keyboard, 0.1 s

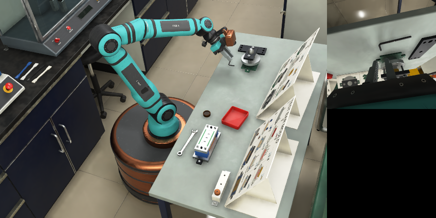R 192 1309 1701, 59 77 -24, 36 0 93, 20. Camera 1370, -9 69 72, 99 13 0

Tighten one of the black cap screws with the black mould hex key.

-
